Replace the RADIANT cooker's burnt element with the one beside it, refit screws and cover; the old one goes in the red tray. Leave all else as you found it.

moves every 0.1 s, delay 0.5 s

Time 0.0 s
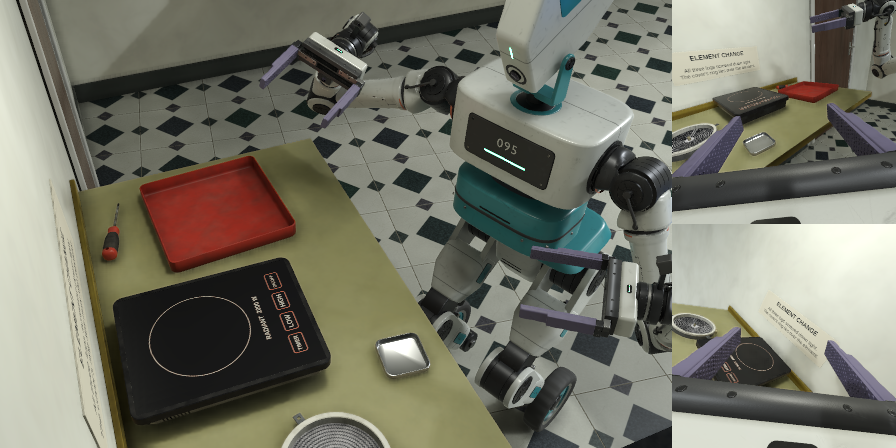C543 R482670518451509413417466543128e497725615 L585714446406509533533495594128e668769462

hold
R500498500 L500498500
R500494500e500494500 L500494500e500494500
R500487500e500488500 L500487500e500487501
R500481500e500482500 L500482500e500481501
R500477500e499477500 L500477500e500478498
R500475500e499473501 L500474500e500477496
R500476500e499474501 L500475500e500477497
R500478500e500478500 L500479500e500479500
R500479500e500480500 L500480500e500480501
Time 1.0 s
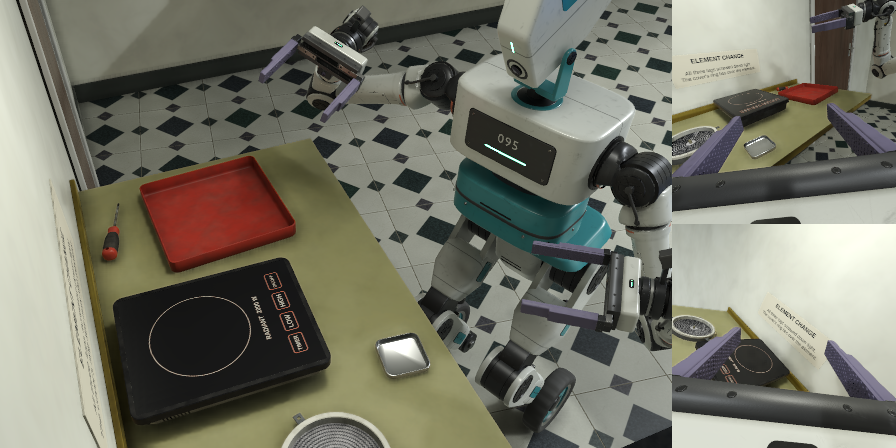C543 R482665518451509413417465543128e496720615 L585708446406509533533495594128e667764462

R500480500e500480500 L500480500e500480501
R500480500e500480500 L500480500e500480500
R500480500e500480500 L500480500e500480500
R500480500e500480500 L500480500e500480501
R500479500e500480500 L500480500e500480501
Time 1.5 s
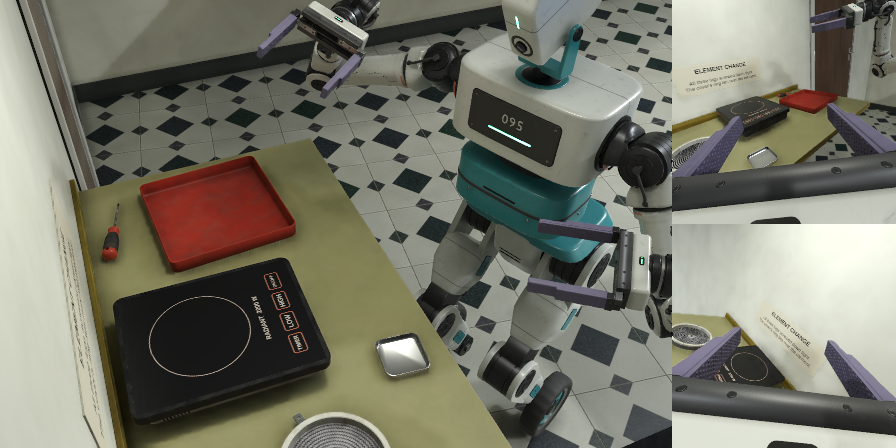C543 R482652518451509413417466543128e496706616 L584695446406509533533495594128e667752461

R500480500e500480500 L500480500e500480501
R500480500e500480500 L500480500e500480500
R500480500e500481500 L500481500e500480500
R500482500e500483499 L500482500e500481502
R500487500e502488498 L500487500e500483506
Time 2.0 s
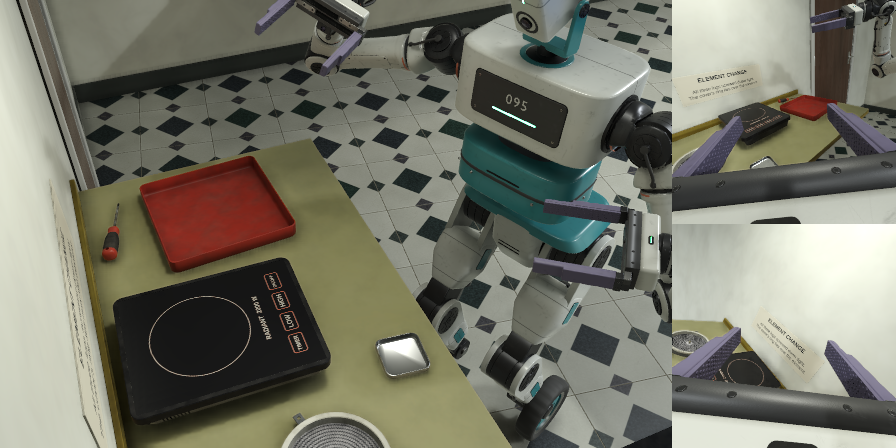C543 R482640518451509413417465543128e496695616 L585684446406509533533495594128e668740461

R500493500e502494499 L500493500e500490505
hold
hold
hold
hold
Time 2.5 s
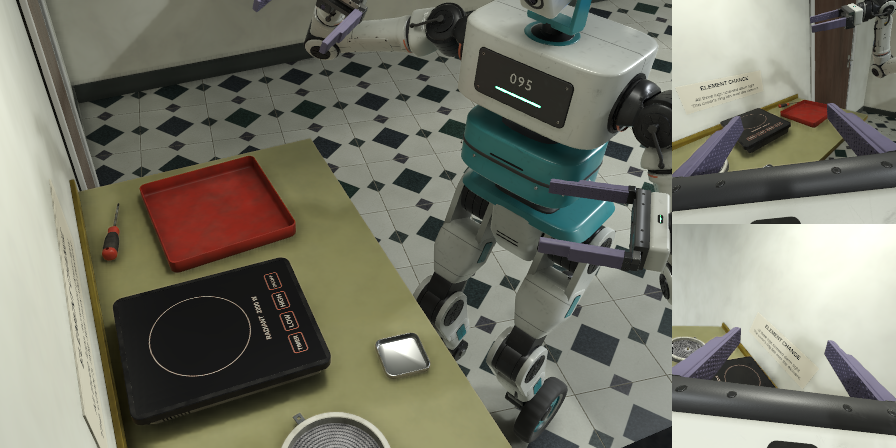C543 R482630518451509413417466543128e496685615 L585674446406509533533495594128e668730462

hold
hold
L498499501
L495498502500501499500
L492498503501502498500
L489498504501503497500
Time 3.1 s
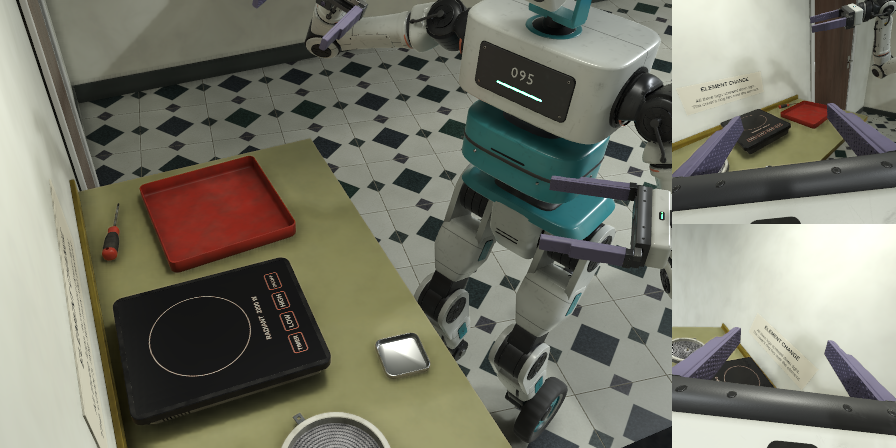C543 R482630518451509413417466543128e496685615 L584674446406509533533495594128e668729462

L487497506501504496500e492493486
L484497508502504496500e490492484
L481498509502504494500e491490482
L479499510501504493500
L479499510501504492500
L478502511501504490500
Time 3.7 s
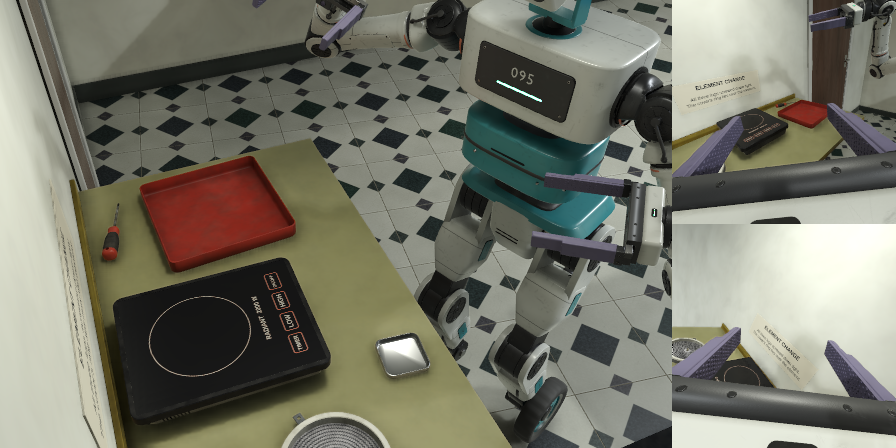C543 R482630518451509413417465543128e497685615 L580673448408512537536493593128e665726457

L478504511500503489500
L478507510500501488500e494477476
L479509508500499487500e497474477
L480512505499498486500e496472478
L482516501498496485500e496470479
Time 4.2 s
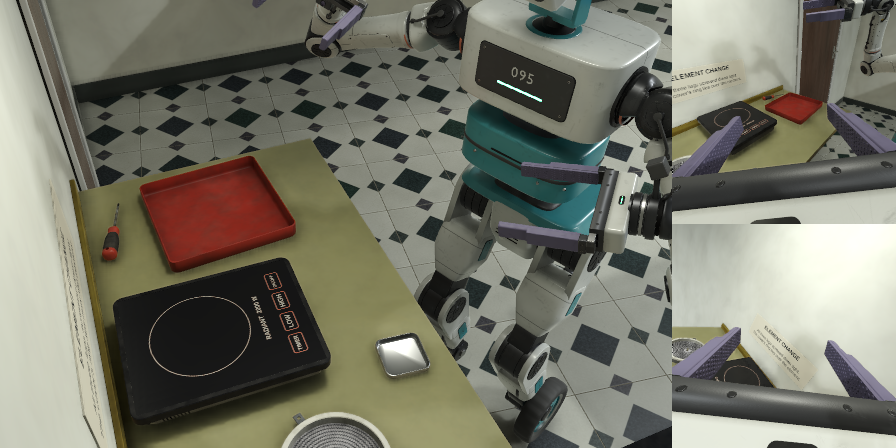C543 R482630518451509413417465543128e497685615 L569672453414523545542485589128e660719446

L484519497498494484500e499469480
L487520492497492484500e501467481
L491522486497490485500e504466484
L494523481497488486500e505469488
L497523475497486486500e506470490
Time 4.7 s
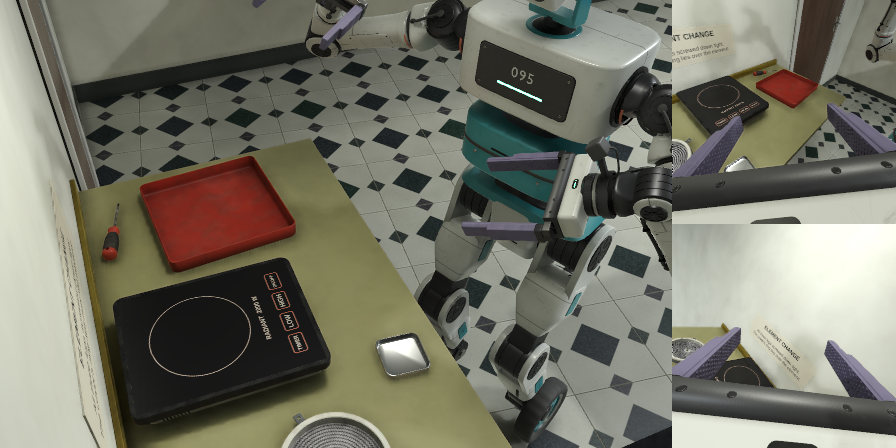C543 R482630518451509413417465543128e497685615 L558678458423545545537475589128e657704433

L501523470496484487500e509467491
L505522466496483488500e511469493
L510520463496483489500e511472496
L513518462497482490500e512475498
L515516461497482492500e514475499
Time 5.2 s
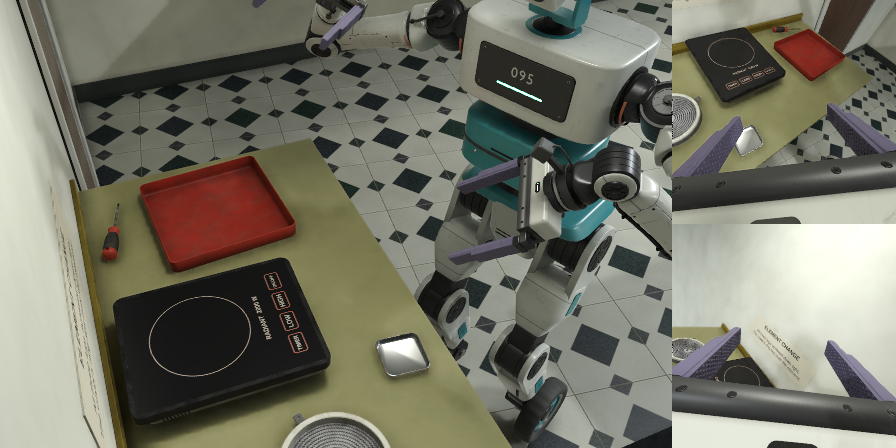C543 R482630518451509413417465543128e497685615 L552690451433568528512473595128e658686425

L517515460497482493500e513480501
L519512461497483494500e513483502
L521511464497484495500e511482502
L521510467498484495500e512487502
L520507470498486496500e510490502
